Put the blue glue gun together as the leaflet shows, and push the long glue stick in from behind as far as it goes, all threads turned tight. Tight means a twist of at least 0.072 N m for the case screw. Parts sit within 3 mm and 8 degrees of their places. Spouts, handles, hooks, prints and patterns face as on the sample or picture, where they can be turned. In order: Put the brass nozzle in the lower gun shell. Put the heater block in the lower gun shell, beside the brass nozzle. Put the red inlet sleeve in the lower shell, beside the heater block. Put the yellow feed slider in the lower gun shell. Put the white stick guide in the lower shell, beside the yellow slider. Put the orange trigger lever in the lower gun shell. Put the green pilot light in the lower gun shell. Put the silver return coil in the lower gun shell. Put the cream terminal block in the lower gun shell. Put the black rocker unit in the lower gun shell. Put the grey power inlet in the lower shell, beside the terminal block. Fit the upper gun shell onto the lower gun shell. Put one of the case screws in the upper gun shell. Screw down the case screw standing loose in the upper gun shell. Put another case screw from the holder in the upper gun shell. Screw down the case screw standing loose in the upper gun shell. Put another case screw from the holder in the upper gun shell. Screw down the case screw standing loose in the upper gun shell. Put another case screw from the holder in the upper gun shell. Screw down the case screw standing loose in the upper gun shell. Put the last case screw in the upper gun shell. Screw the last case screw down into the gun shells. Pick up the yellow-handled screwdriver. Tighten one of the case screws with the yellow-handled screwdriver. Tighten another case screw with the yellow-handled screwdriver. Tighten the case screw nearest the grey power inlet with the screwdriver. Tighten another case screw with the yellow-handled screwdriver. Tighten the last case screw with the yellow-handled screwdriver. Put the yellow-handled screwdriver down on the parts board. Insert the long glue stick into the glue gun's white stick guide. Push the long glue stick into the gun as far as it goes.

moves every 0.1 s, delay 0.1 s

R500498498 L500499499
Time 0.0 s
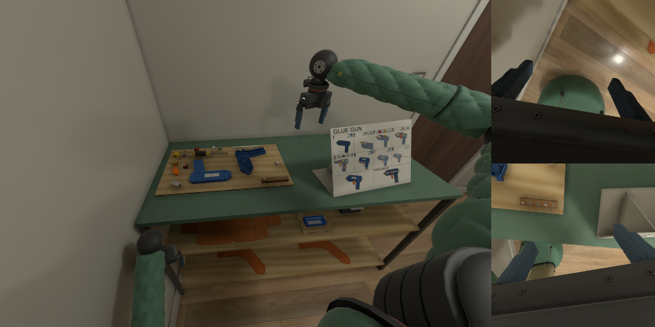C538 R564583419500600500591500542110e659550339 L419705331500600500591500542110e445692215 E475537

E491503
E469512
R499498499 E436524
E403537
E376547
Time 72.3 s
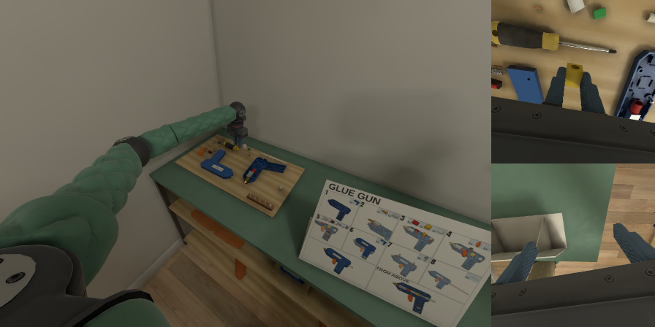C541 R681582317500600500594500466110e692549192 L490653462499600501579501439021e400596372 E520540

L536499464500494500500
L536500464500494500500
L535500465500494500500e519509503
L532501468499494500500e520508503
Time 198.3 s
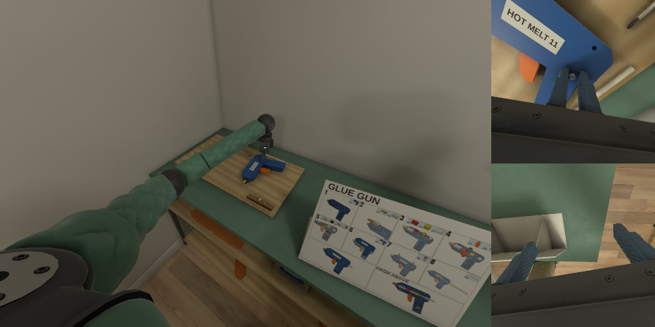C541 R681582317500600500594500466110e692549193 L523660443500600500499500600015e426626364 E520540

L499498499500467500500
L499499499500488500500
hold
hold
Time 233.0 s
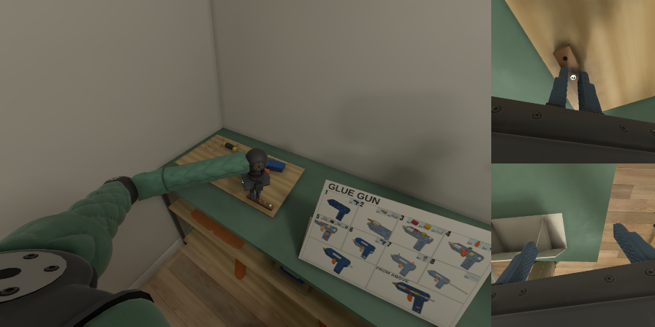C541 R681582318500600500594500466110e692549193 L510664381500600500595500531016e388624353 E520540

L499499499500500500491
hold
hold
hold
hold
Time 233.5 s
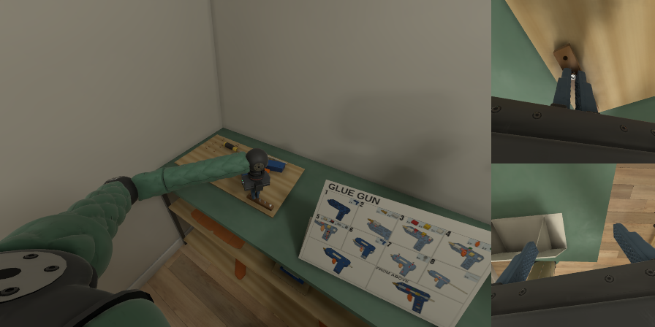C540 R681582318500600500594500466110e692549193 L510664381500600500595500531008e388624353 E520540

hold
L499499500500500500497
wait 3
L499490499
L499480500
L498472505500498500500
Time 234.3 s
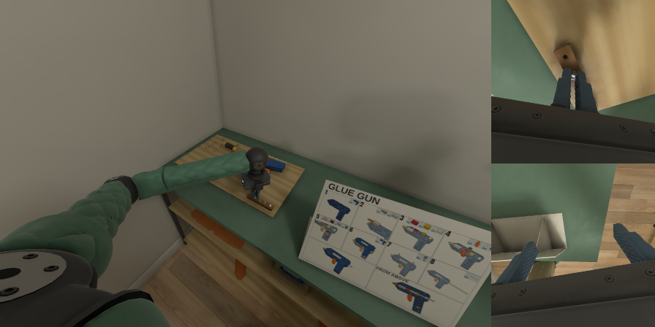C541 R681582318500600500594500466110e692549193 L510661381500600500595500531008e388624353 E520540

L497471511500496500500
L496480527500490500500
L496493543500485500500
L495499551500482500500e513497508
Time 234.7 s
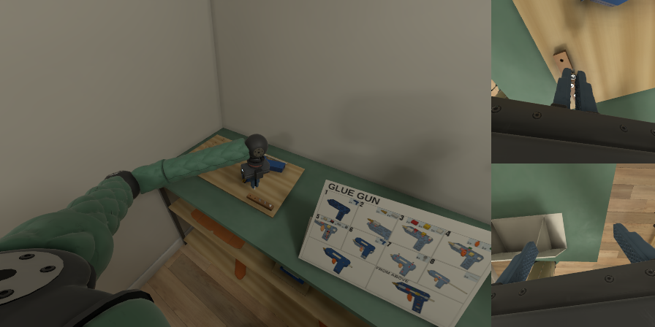C540 R681582318500600500594500466110e692549194 L509652389500600500591500541008e389620356 E520540

L495499551500482500500e514495509
L494499548500482500500
L495499541501485500500
L497503525501491499500
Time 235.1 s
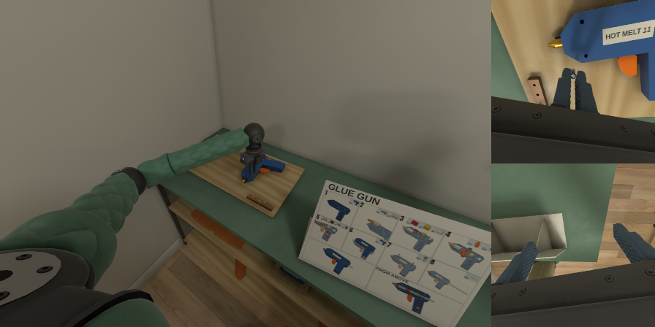C541 R681582318500600500594500466110e692549193 L507653410500600499578501563008e393619359 E520540

L498506510501496499500
L498505501
hold
hold
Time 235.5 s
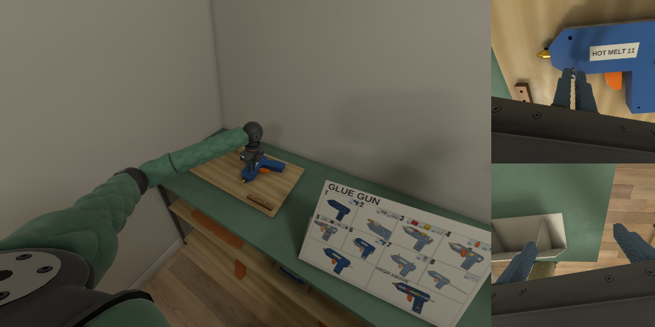C541 R681582317500600500594500466110e692549193 L507655415500600500574500567008e395619359 E520540

hold
L499500499
L500503499
L500504498
L500504498
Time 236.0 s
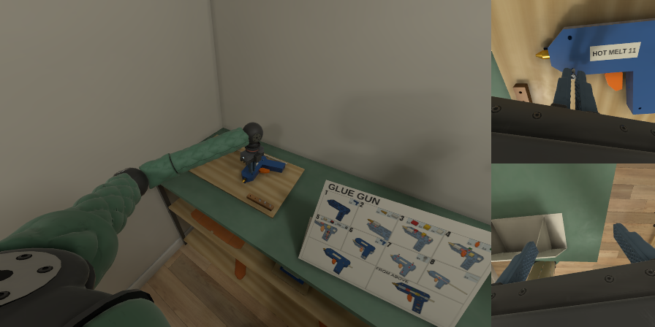C541 R681582317500600500594500466110e692549193 L507656415500600500574500567008e395620359 E520540

L499504499
L499505500
L499505500
L499504499
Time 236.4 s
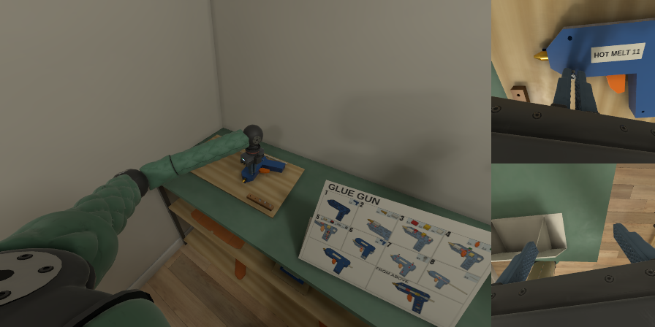C541 R681582317500600500594500466110e692549193 L507658415500600500574500567008e395621358 E520540

L499502499
hold
hold
L498499499500500500507
hold
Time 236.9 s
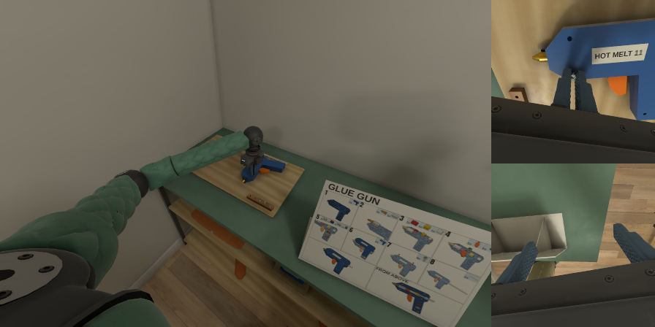C541 R681582317500600500594500466110e692549193 L507660415500600500574500567008e395621358 E520540

hold
hold
hold
L499499500500487500500
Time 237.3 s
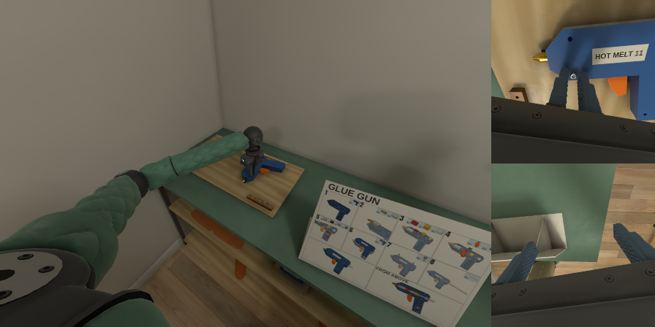C541 R681582317500600500594500466110e692549193 L507660415500600500574500567015e395621358 E520540

L499499500500469500500e509509499
L499500499500458500500
L499499499500455500500
L500499499500456500500
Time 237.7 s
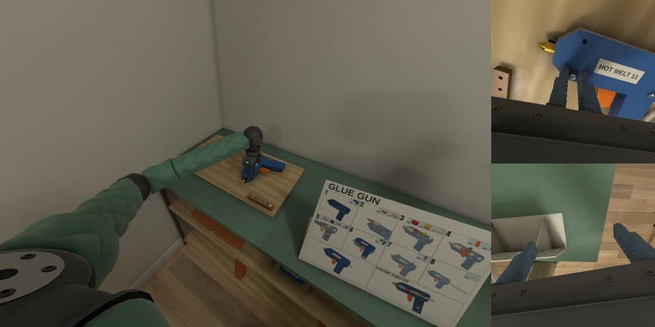C541 R681582317500600500594500466110e692549193 L507659415500600500537500593015e396624357 E520540

L499500500500456500500
L499499500500469500500e510510497
L499499499500486500500
hold
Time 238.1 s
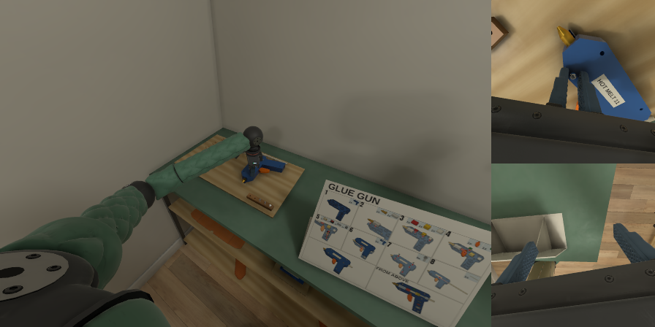C541 R681582318500600500594500466110e692549193 L507660415500600499485501599015e400631354 E520540

hold
L499499500501523500492
L499499500501546500500
L499498500500555500500
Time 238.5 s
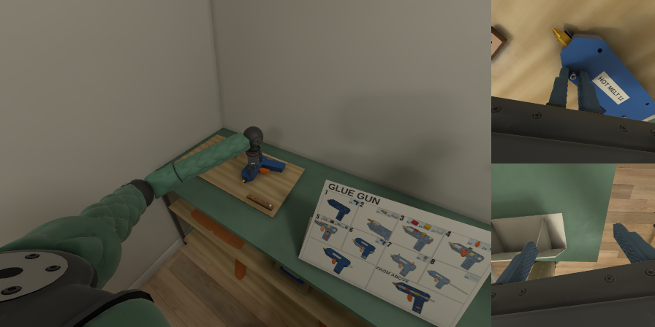C541 R681582318500600500594500466110e692549193 L507660415500600500506500600015e399630354 E520540

L499498499499556500500e496479512
L499498499500556500500
L499498499500555499500
L499498499500556499497
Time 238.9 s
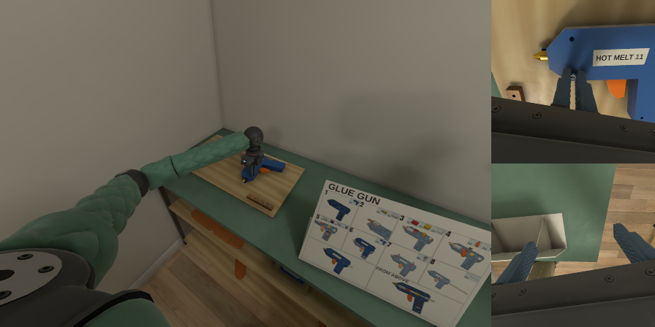C541 R681582318500600500594500466110e692549193 L507660415500600500578500563008e395621358 E520540

L498498500500556500504
L499498499500557500500e501484509
L499498499500557500500
L499498500500556500500
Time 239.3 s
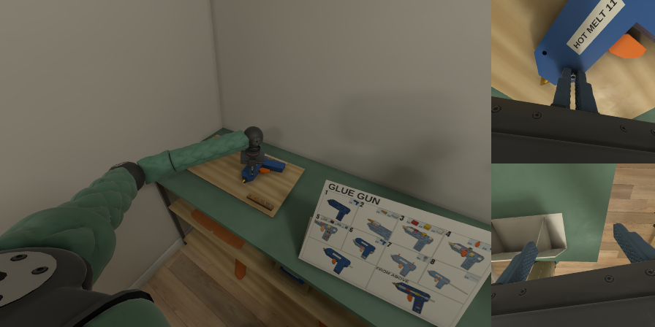C541 R681582317500600500594500466110e692549193 L507660415500600500599500486008e393614361 E520540

L499498500500556500500e502485508
L499498499500556500500
L499498499500556500500
L499498499500556500500
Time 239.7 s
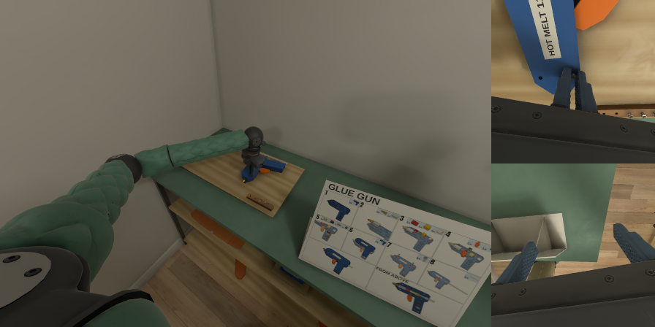C541 R681582317500600500594500466110e692549193 L507660415500600500556500417008e391608364 E520540

L498498500500556500500
L498498500500556500500e503488507
L499498499500556499500
L499498499500556500500
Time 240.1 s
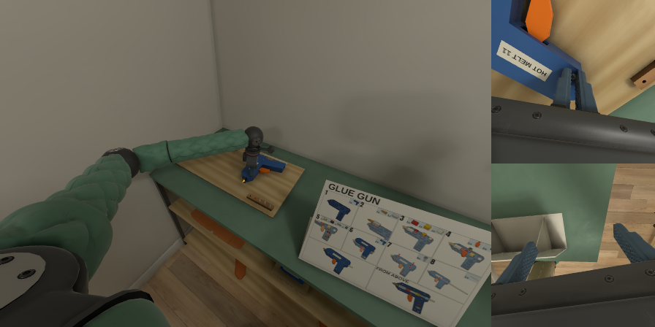C541 R681582317500600500594500466110e692549193 L507660415500600500477500403008e391602365 E520540

L499499499500556500500
L499498500500557500500e505489506
L499498499500556500500
L499498499500557500500
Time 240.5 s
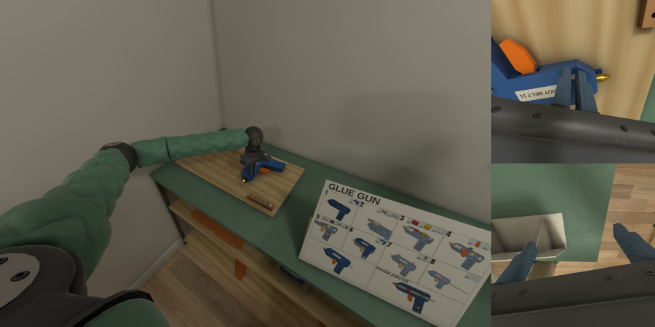C541 R681582317500600500594500466110e692549193 L507660415500600500413500451008e390598367 E520540

L499498499500555499500
L498498500500555500500e505491505
L499498500500556500500
L499499500500555500500
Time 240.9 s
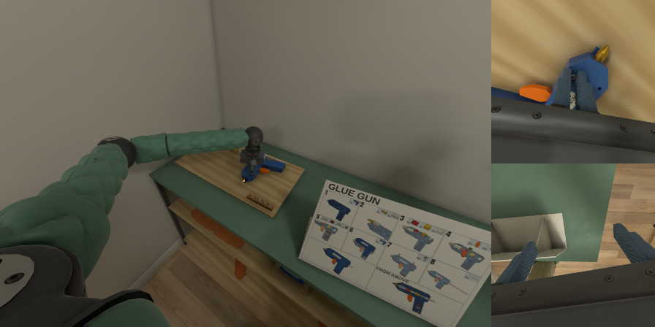C541 R681582317500600500594500466110e692549193 L507660415500600500405500531008e390593368 E520540

L499498499500549499510
L498498499500509500507e506499503
L499498499500468500500
L499499499500447500500
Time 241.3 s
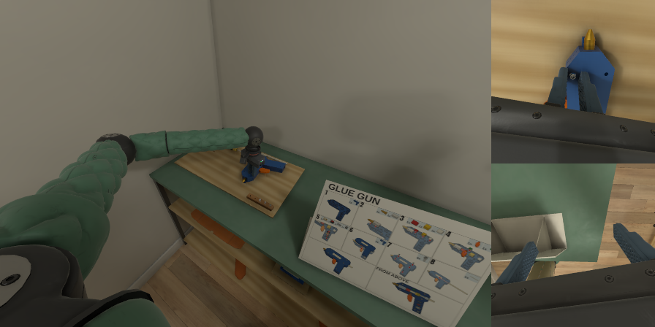C541 R681582317500600500594500466110e692549193 L507660415500600500423500564015e390590369 E520540

L498500499500443500500
L499499500500444500500e505510499
L499499500500444500500
L499498500500443500500
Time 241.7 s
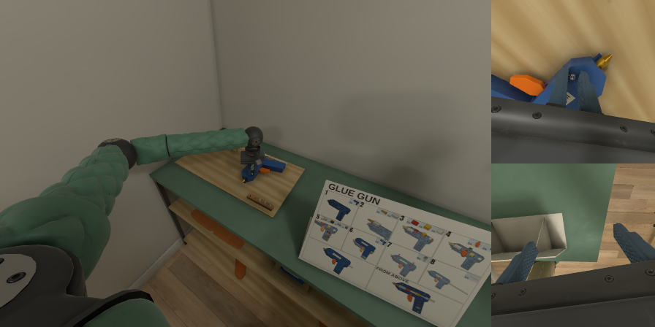C541 R681582317500600500594500466110e692549193 L507660415500600500401500486015e390595368 E520540

L499499499500444500500
L499499499500444500500e506511499
L499498499500443500500
L499498499500443500500
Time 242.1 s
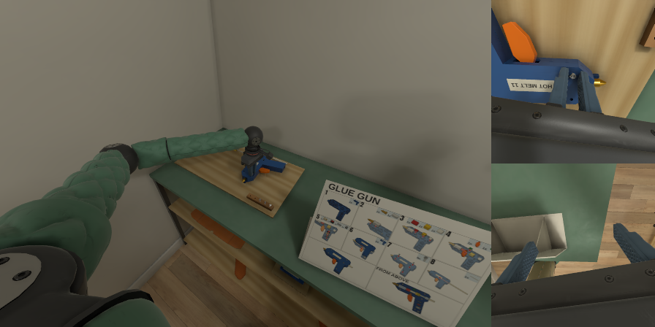C541 R681582317500600500594500466110e692549193 L507660415500600500444500417015e390599367 E520540

L499499499500443500500
L499499500500444500500
L499499500500443500500e508512498
L499499499500443500500
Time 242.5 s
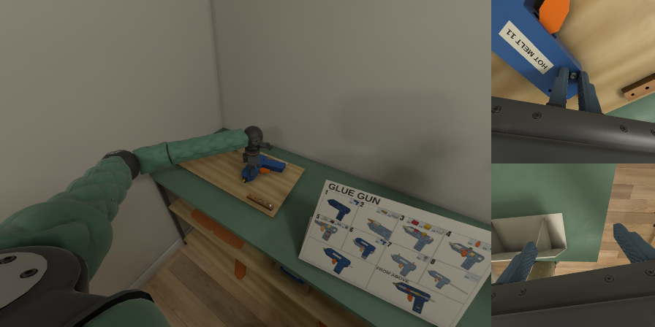C541 R681582317500600500594500466110e692549193 L507660415500600500523500403015e391604365 E520540

L499499499500443500500
L499499499500445500500
L499499500500445500500e509515497
L499499499500443500500
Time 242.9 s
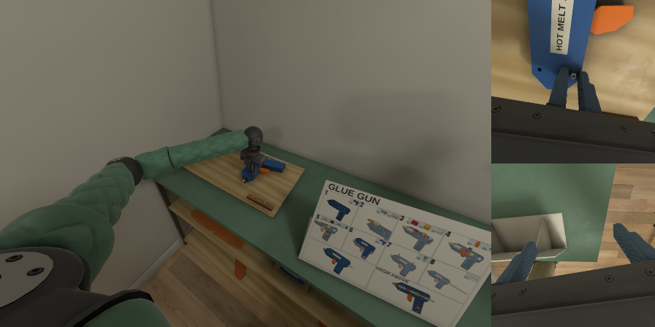C541 R681582317500600500594500466110e692549193 L507660415500600500588500452015e392610363 E520540

L499499499500443500500
L499499499500444500500e510516496
L498499500500444500500
L499499500500443500500
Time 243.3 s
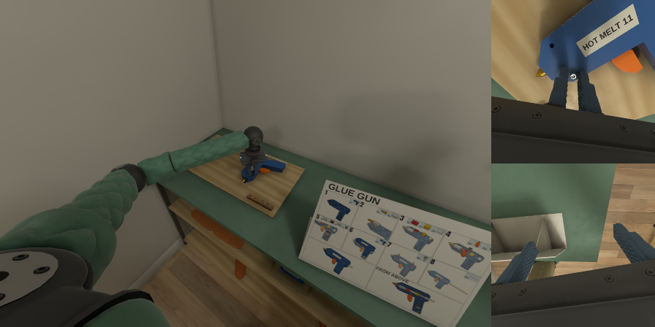C541 R681582317500600500594500466110e692549193 L507660415500600500594500533015e393616360 E520540

L499499499500444500500e512519494
L499499499500444500500
L499499499500444500500
L499499499500444500500e514519493
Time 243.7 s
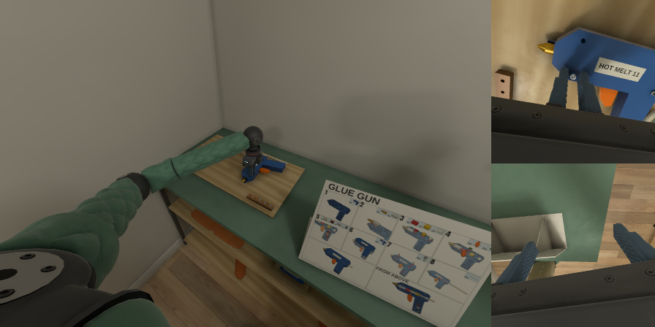C541 R681582317500600500594500466110e692549193 L507660415500600500539500592015e396624357 E520540

L499499500500447500500
L499498500500467500500
L499500499500488500500
hold
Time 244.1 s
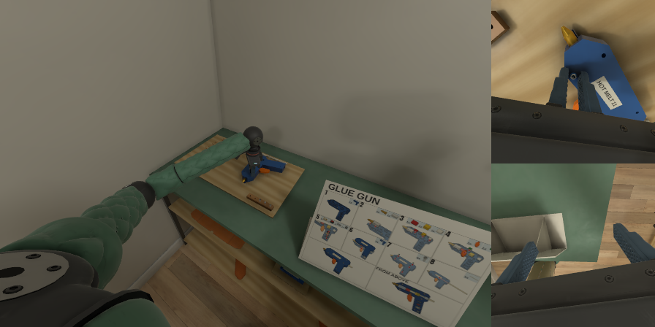C541 R681582318500600500594500466110e692549193 L507660415500600499479501598015e400631353 E520540

hold
L499498499501524500491
L499498499501547500500e496481512
L499498500500557500500
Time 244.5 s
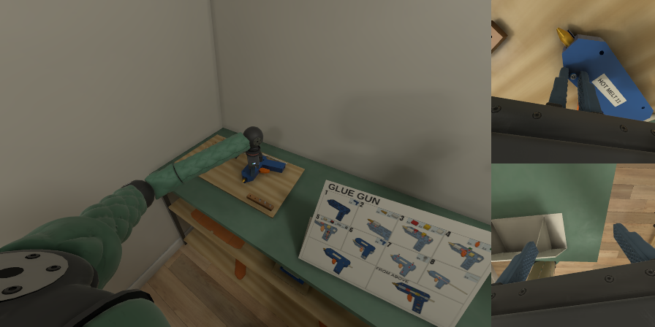C541 R681582318500600500594500466110e692549193 L507660415500600500501500600010e399630354 E520540

L499499499499557500500
L498498499500555500500
L499498499500556499500e497482510
L499498500500557499500
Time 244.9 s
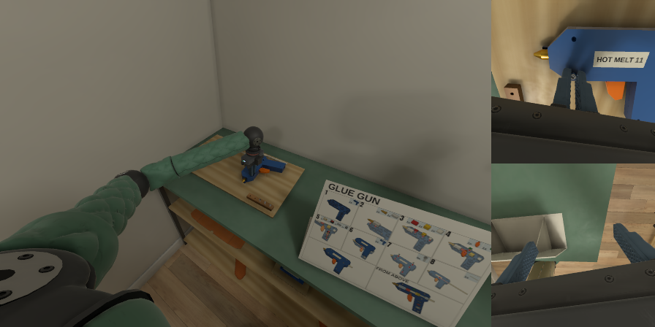C541 R681582318500600500594500466110e692549193 L507660415500600500575500566008e395622358 E520540

L499498500500556500500
L499498499500557500500
L499499499500558500500e501484508
L498498500500556500500
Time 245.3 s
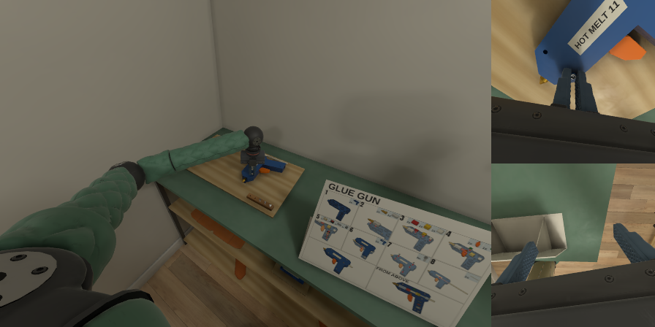C541 R681582317500600500594500466110e692549193 L507660415500600500599500488008e393614361 E520540

L498498499500556500500
L499498499500557500500
L500499499500557500500e503487508
L499499500500557499500
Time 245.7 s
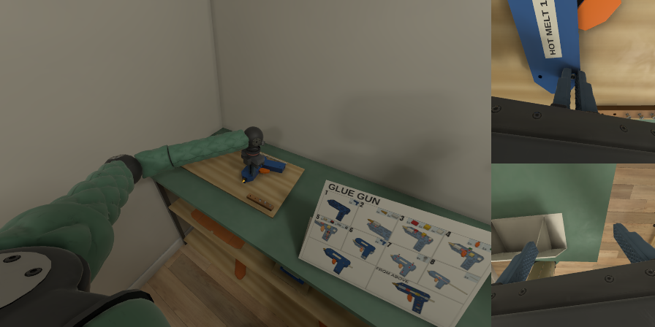C541 R681582317500600500594500466110e692549193 L507660414500600500558500418008e391608363 E520540

L498499500500556500500
L498499500500556500500
L499499499500557500500e504488506
L499499499500557500500
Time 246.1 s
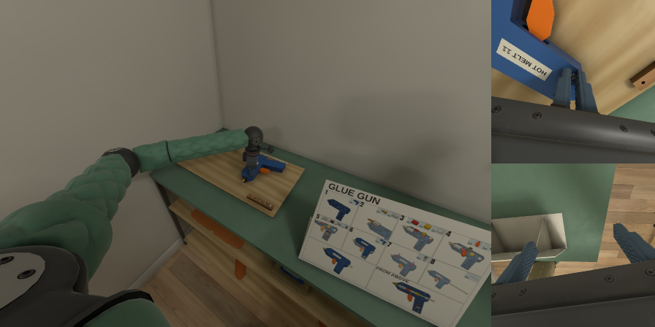C541 R681582318500600500594500466110e692549193 L507660415500600500479500402008e390602366 E520540

L499499499500556500500
L499499499500556500500
L499499499500557500500
L499499499500556500500e505490506
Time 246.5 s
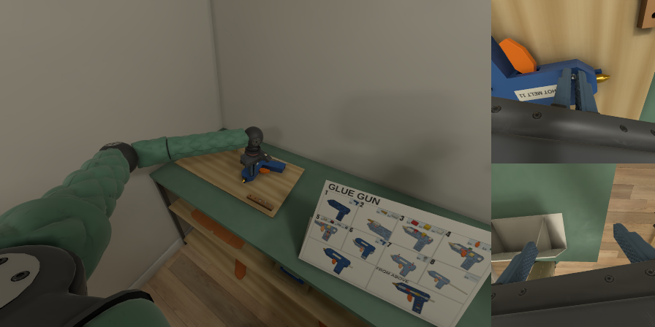C541 R681582317500600500594500466110e692549193 L507660415500600500414500449008e390598367 E520540

L499499499500557499500
L499499500500556499500
L499499500500556500500
L499499500500557500500e506492505
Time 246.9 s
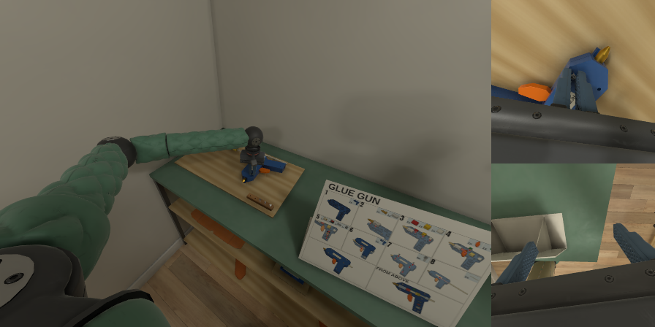C541 R681582317500600500594500466110e692549193 L507660415500600500405500530008e390593369 E520540

L499499500500548500507
L498499499500510500500
L499499499500468500500
L499498499500448500500e504509499
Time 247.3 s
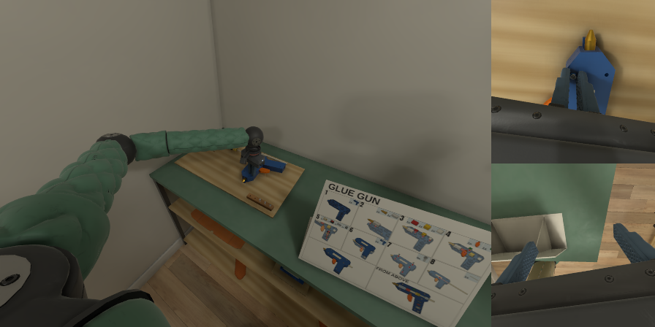C541 R681582317500600500594500466110e692549193 L507660415500600500423500563015e390590369 E520540

L499498499500444500500
L498498500501443500500
L499499500501442500500
L499499499500443500500e506511499
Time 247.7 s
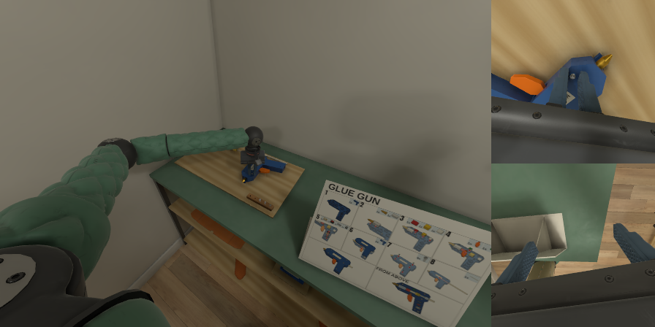C541 R681582317500600500594500466110e692549193 L507660415500600500401500485015e390594368 E520540

L499499499500445500500
L499499500500444500500
L499499499500443500500
L499499499500443500500e508512499
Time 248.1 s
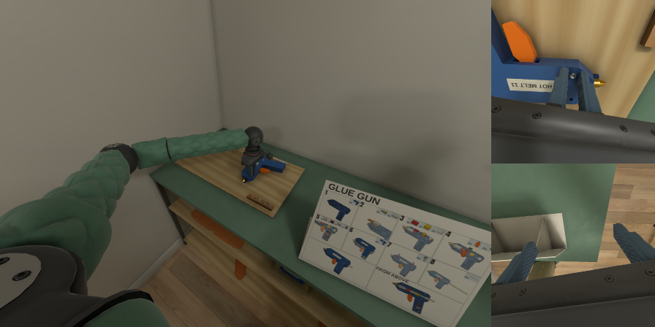C541 R681582317500600500594500466110e692549193 L507660415500600500444500417015e390599367 E520540

L499499499500444500500
L499498500500445500500
L499499499500444500500
L499499500500443500500e507512498
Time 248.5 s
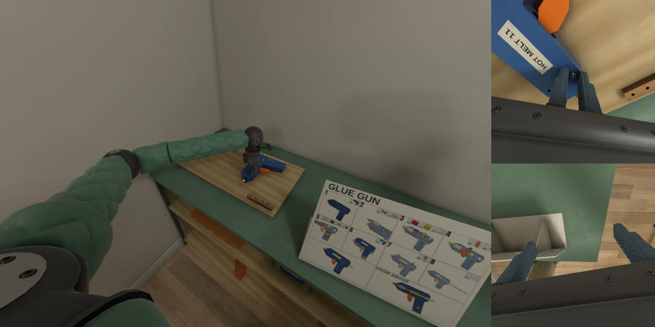C541 R681582317500600500594500466110e692549193 L507660415500600500524500403015e391604365 E520540

L499499499500444500500
L499498500500443500500
L499499499500444500500
L499499499500444500500
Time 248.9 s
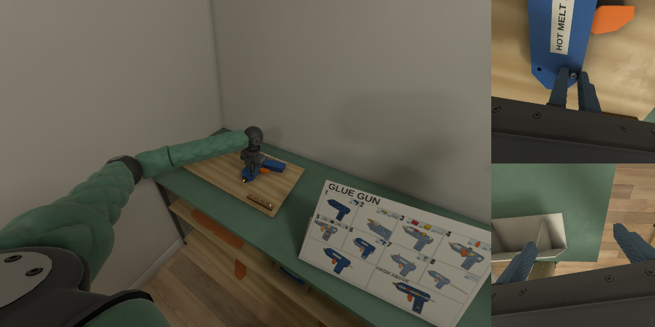C541 R681582317500600500594500466110e692549193 L507660415500600500588500453015e392609363 E520540

L499499499500444500500e509515496
L499499500500444500500
L498499499500444500500
L499499499500444500500
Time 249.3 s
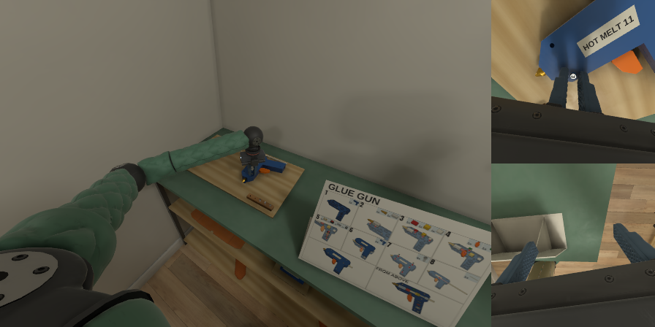C541 R681582317500600500594500466110e692549193 L507660415500600499595500533015e393616361 E520540

L499499499500443500500e511517495
L499499500500444500500
L499498500500444500500
L499500499500444501500
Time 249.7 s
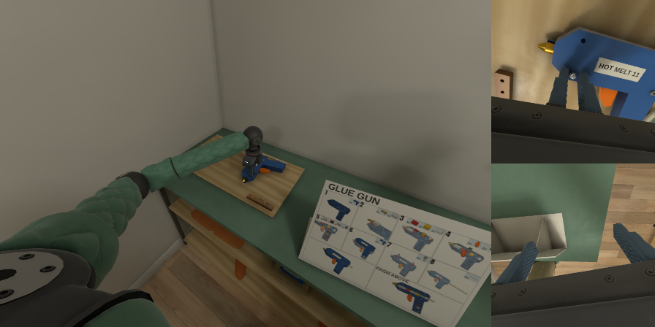C541 R681582317500600500594500466110e692549193 L507660415500600499539500592015e396623357 E520540

L499499499500448501500e514518494
L499499500501467500500
L499499499
L498499499500498500500
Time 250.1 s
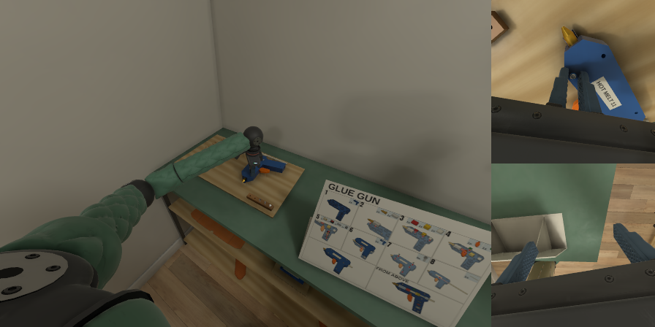C541 R681582318500600500594500466110e692549193 L507660415500600500479500598015e399630354 E520540

hold
L499498500500504500491
L500498500500523500500
L499499500500544500500
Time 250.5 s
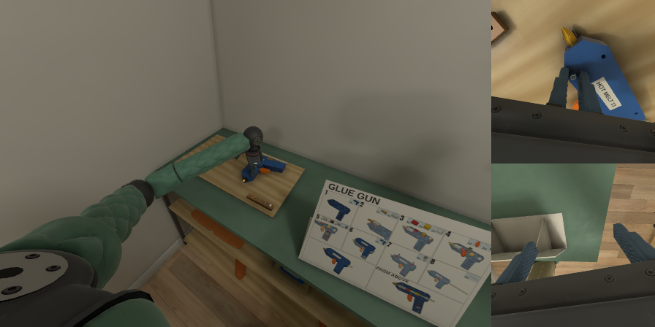C541 R681582318500600500594500466110e692549193 L507660415500600500485500599015e399630354 E520540

L499499499500555499500e495480511
L499499499500556499500
L498499499500556500500
L499499499500556500500
